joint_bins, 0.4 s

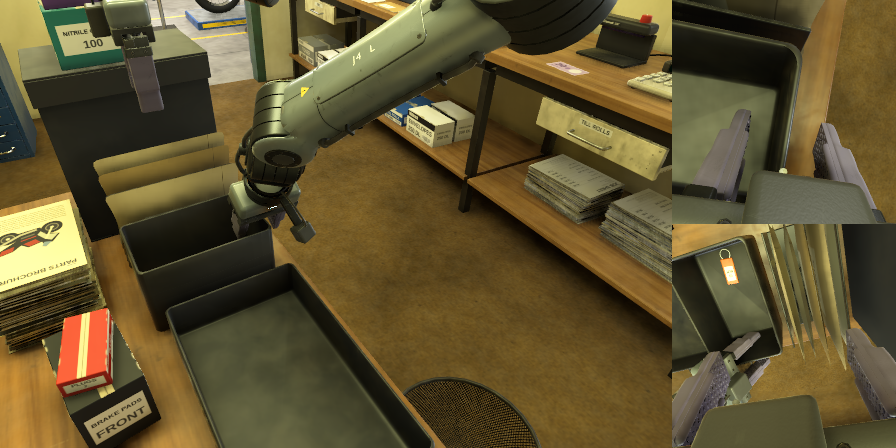R joints 27 -11 -45 85 29 -114 18, 459 64 1037, 0 0 -100, 0 -100 0, 94. L joints 34 47 -84 92 -33 -9 28, 344 140 811, 5 -51 -86, -100 -10 0, 52. Torso joints 741. Base. Camera 501 761 1270, -36 -72 -59, -90 44 0

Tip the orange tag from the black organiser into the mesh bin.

128 128 128 128 128 128 128 255 128 128 128 128 128 128 128 31 128 128 128 128
